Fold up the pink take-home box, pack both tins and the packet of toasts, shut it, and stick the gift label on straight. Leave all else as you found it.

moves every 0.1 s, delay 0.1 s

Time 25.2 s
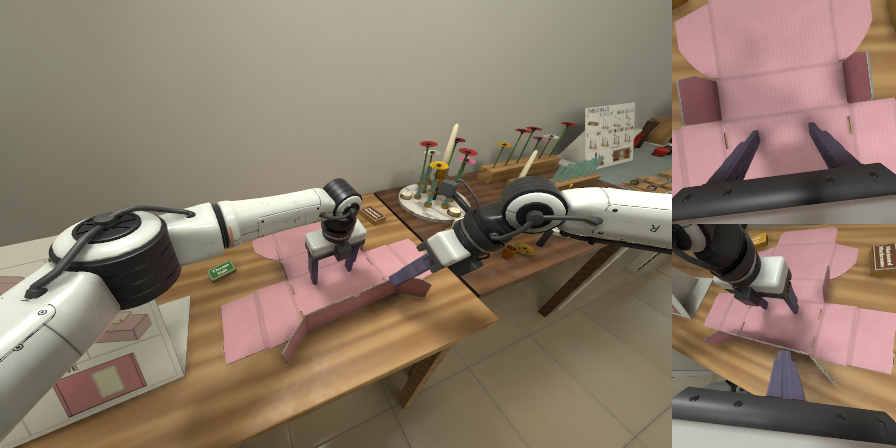C538 R531596327452586519579532552000e625530272 L495619351492598517590500543090e441543295

R539530500494501494500e506504488
R522544500497501496500
R509548503
R506533515499500499500
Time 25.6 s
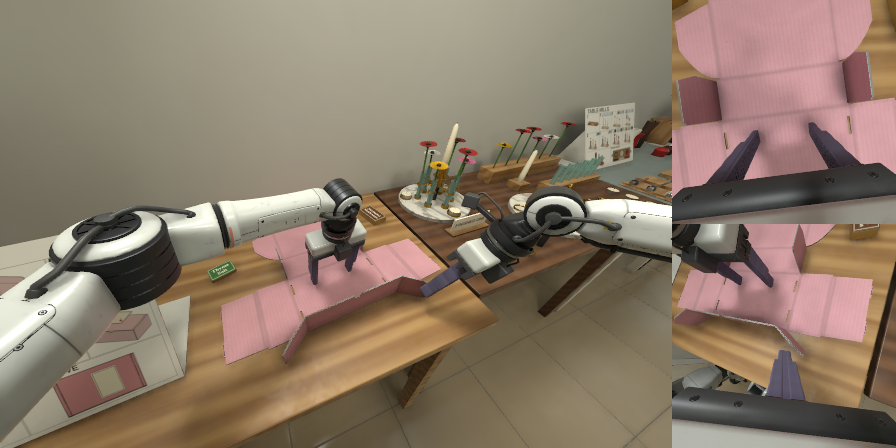C538 R547608326459590513582530549000e628533266 L495619351492598517590500543090e441543295

R507512527
R503502533
R497501533
R489501531
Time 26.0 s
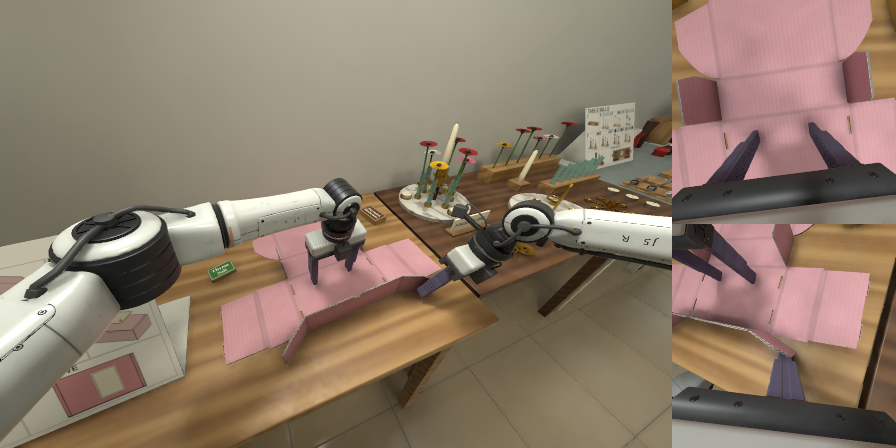C538 R549616335460591513582530549000e624533274 L495619351492598517590500543090e441543295

R482501527
R475501522
R471502515
R469502507e482494519
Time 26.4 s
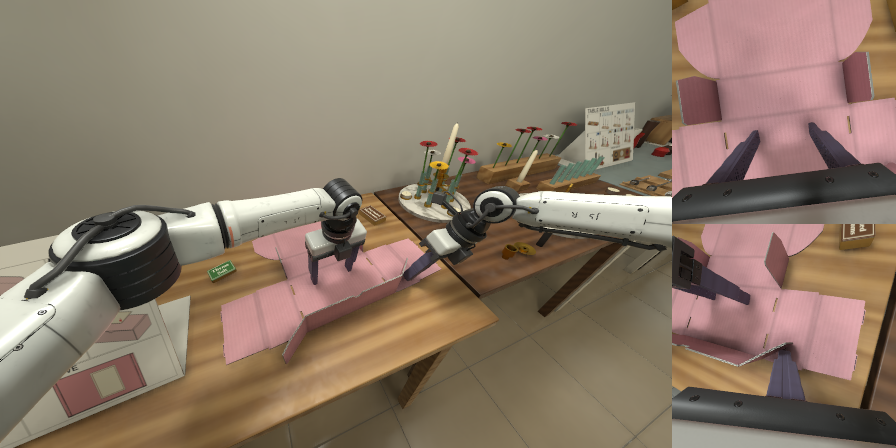C538 R542616347460591512582530549000e616532285 L495619351492598517590500543090e441543295

R469501499e484492515
R472501492
R476501487
R481502483
